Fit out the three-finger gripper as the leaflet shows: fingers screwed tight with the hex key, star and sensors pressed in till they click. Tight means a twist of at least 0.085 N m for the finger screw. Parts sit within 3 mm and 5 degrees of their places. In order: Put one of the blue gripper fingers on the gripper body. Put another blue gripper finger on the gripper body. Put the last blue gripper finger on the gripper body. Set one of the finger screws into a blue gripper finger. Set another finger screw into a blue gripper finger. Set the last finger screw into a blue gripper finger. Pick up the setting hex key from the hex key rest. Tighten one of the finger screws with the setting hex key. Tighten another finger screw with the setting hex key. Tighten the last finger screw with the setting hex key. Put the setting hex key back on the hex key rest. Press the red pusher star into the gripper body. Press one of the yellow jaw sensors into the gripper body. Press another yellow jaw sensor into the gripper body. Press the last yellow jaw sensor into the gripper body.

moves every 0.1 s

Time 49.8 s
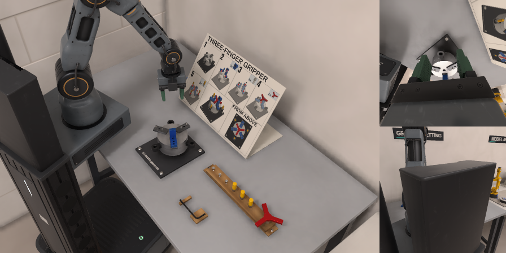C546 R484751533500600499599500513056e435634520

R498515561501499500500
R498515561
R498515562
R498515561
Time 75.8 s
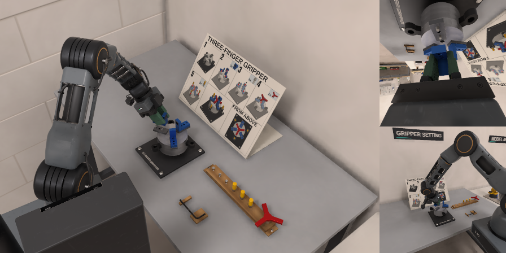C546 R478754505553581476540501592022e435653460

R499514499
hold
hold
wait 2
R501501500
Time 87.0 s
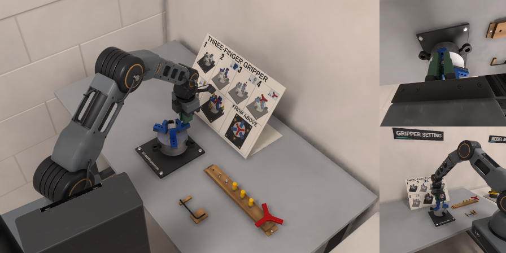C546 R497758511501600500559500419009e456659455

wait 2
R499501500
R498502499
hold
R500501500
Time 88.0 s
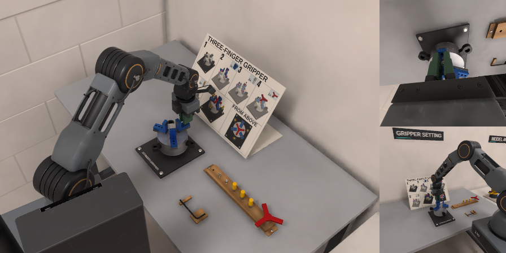C546 R497759510501600500559500419009e456659455

R499500501
R499500501
hold
R499500500
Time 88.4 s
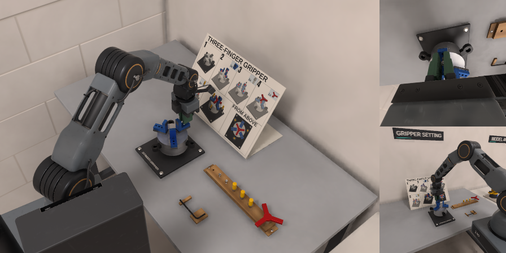C546 R497759511501600500559500419009e456659456

R499500499
hold
R500499499
R501499500
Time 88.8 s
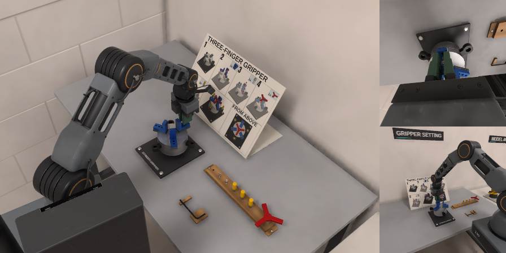C546 R497759511501600500559500419009e456659455

hold
hold
hold
R500501500
R500504500
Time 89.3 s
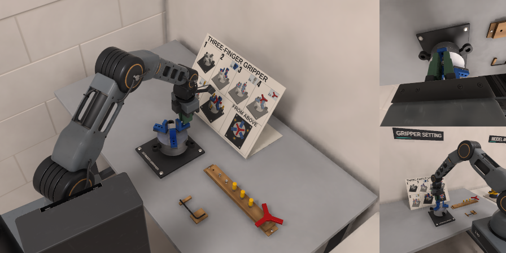C546 R497759511501600500559500419009e456659455

R500505500
R500505500
R500505500
R500505500
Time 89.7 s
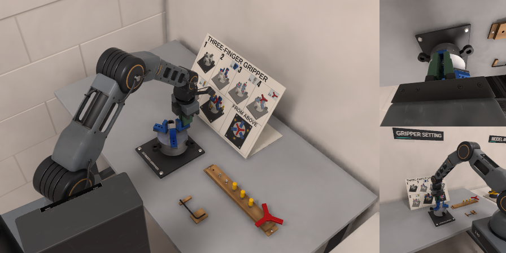C546 R497761511501600500559500419009e457660456

R500504500
R500500500
hold
hold
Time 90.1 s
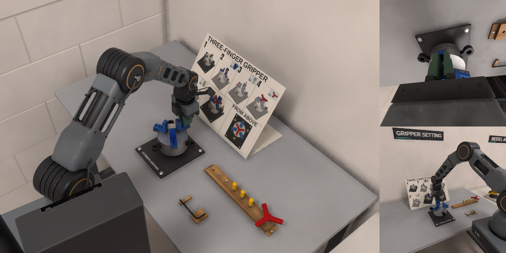C546 R497761511501600500559500419009e457660456

hold
hold
hold
R500500500500500500510
R500500500500500500507
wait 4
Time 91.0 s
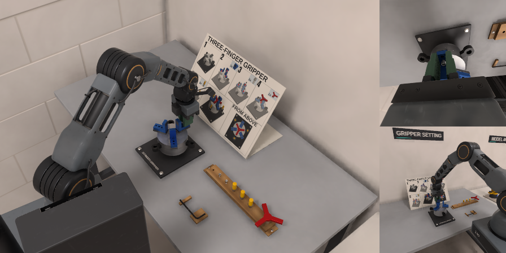C546 R497761511501600500559500419016e457660456

R500495500
R500484500
R503474496500503500506
R509471486500510501500
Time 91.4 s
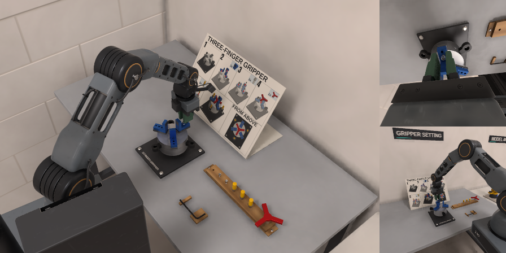C546 R497755510501600500558500418016e456657454

R517478474500518501500
R525497461500527501500
R530514454500532500500
R531520451500534500500
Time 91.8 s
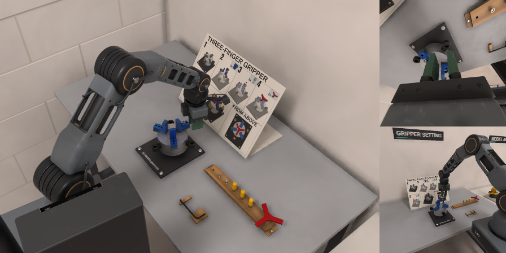C546 R505751497500600500530500405022e459652446

R530519451500534500500
R530519451499534501500
R528523455499531501500
R522532465500524500500
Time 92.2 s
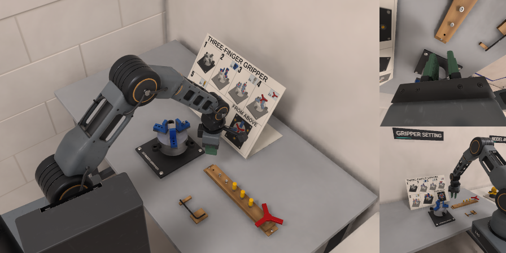C546 R520762474499600500474500403022e469655438

R514536477500516499500
R507532489499508500500
R502523497
R500511500
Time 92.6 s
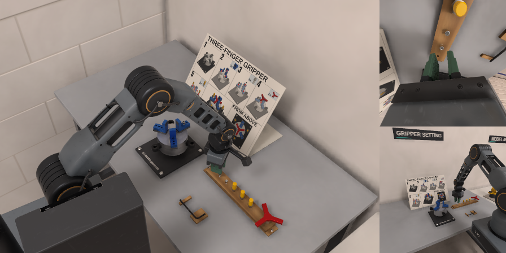C546 R524775467498600500460499409022e476662438

hold
hold
R500507500500499499500
R500514500
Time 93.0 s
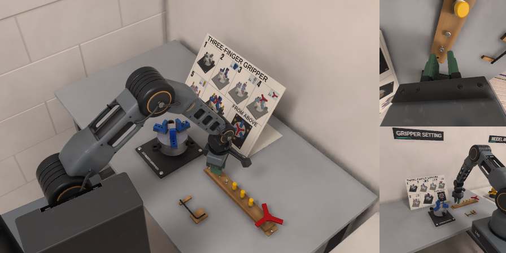C546 R524777467499600500460500408022e476663439

R500517500
R500515501
R499509500
R500502500
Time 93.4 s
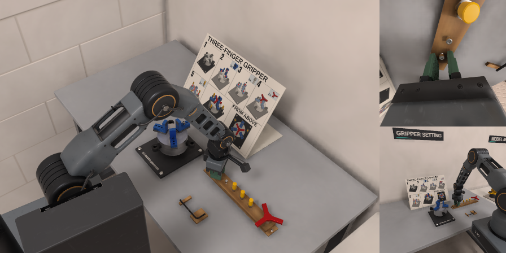C546 R524783467500600500461500408022e478667440

hold
R500500500500500499478
hold
hold
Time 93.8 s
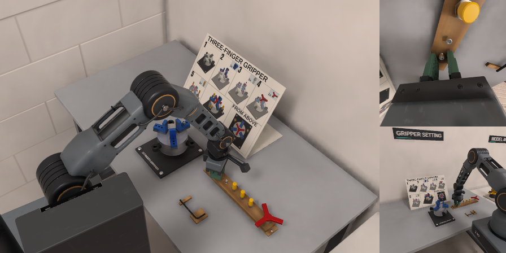C546 R524783467500600500461500408022e478667440

hold
hold
hold
hold
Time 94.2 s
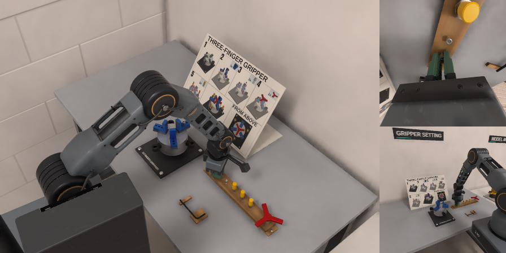C546 R524783467500600500461500408010e478667440

hold
hold
hold
R500487500
R499473501
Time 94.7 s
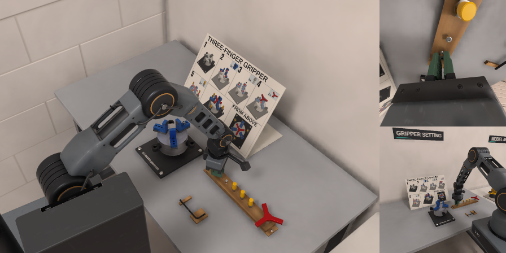C546 R524779467501600500461500408009e477666440

R491461507
R480457515
R468461524
R460468529500500501500
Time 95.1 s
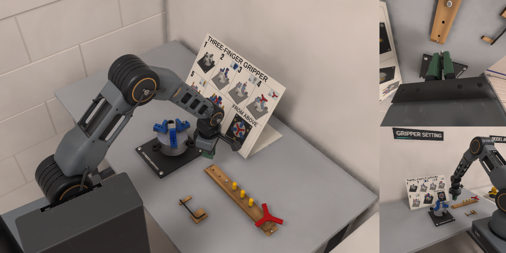C546 R513762475501600500461500408009e467654439

R456472532
R455472533
R455472533
R456472533
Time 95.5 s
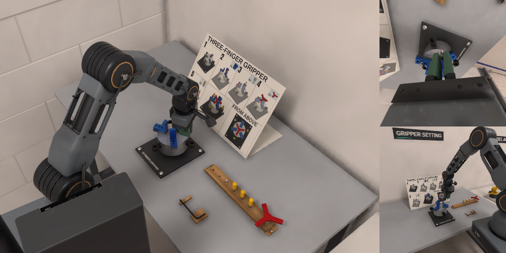C546 R497751488501600500461500408009e453645441

R456472533
R456474533
R457484532
R461498530
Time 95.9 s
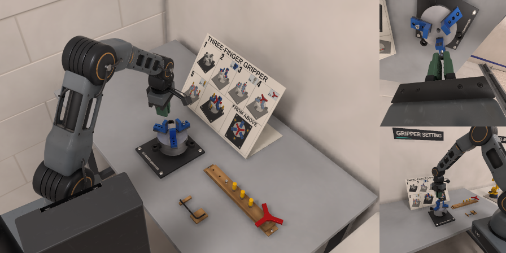C546 R476741503501600500461500408009e442642443

R474521520
R488538509
R497538502
R499528500
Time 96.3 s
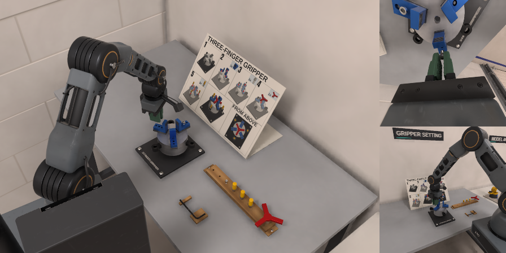C546 R471755507500600499461500408009e443647451

R500515499
R500505500
hold
R500500500
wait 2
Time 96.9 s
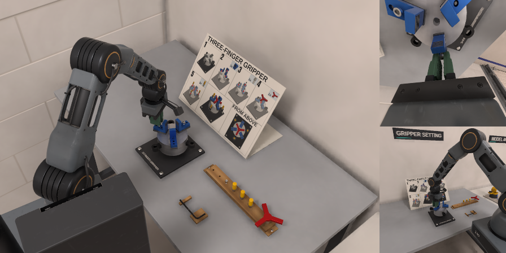C546 R471757507500600500461500408009e443649452

R500501500
R500503501
R500504501
R500505501
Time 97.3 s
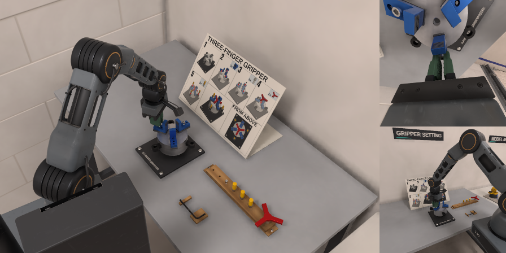C546 R471758508500600500461500408009e444650453

R500506500
R500506500
R500505500
R500505500
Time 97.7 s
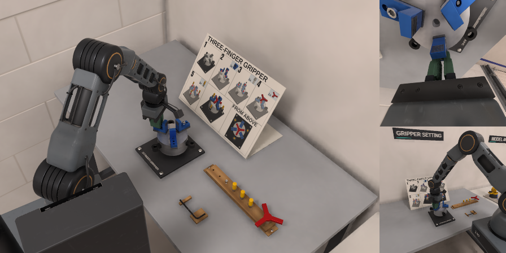C546 R471761508500600500461500408009e444651454

R500504500
hold
hold
R500500500
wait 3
R500500500500500500510
R500500500500500500508
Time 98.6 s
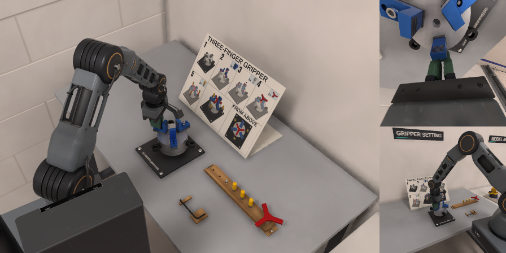C546 R471761508500600500461500408009e444651455

hold
hold
hold
hold
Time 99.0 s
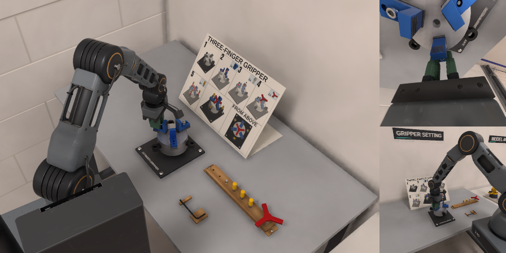C546 R471761508500600500461500408017e444651455

R500495500
R500484500
R500471499
R502457498
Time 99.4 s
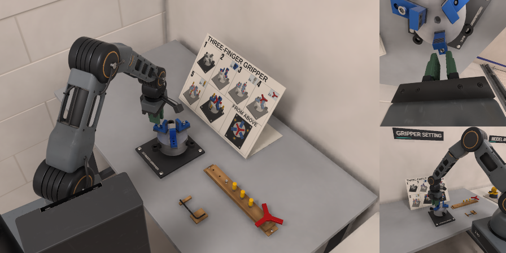C546 R471752507501600500461500408017e443648451

R510456492500502500506
R526476480500506500500
R539500469500510500500
R544517466500511500500
